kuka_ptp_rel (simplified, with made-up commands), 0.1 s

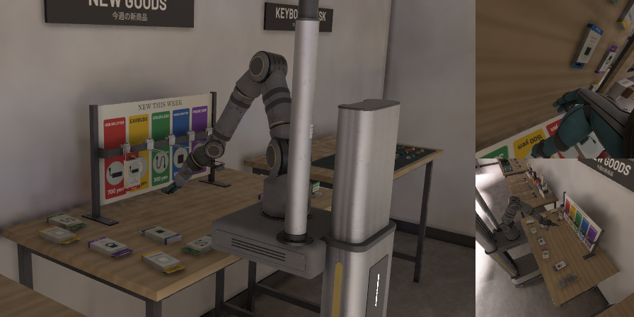R joints 35 26 22 126 -53 -20 -88, 532 -64 122, 86 -34 -38, 5 79 -61, 69, tips 12 -2 105, 18 80 106, 3 80 106. Torso joints 574. Base. Camera -682 1275 622, 57 -79 -22, -81 -59 3

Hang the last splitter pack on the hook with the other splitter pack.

PTP_REL {A1 10.77, A2 2.79, A3 11.05, A4 -0.94, A5 -3.01, A6 8.86, A7 -2.12}
